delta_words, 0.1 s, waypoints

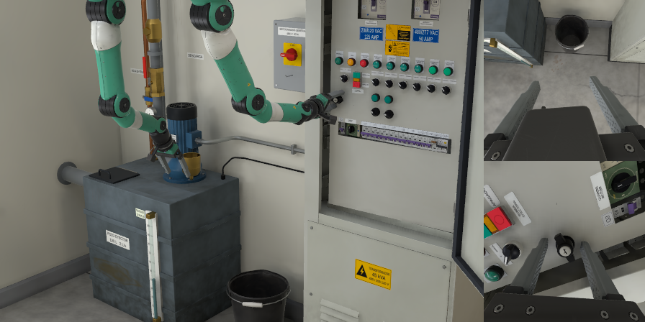R 329 562 2511, 61 -1 79, -39 87 31, 52. L -258 845 2574, 25 88 41, 85 0 -52, 80. Base. Camera 1769, -1 30 95, 100 2 0

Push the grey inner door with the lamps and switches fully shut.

R right 12 down 1 away 15 cw 2 tipleft 1 L right 0 tipaway 0 B501500500
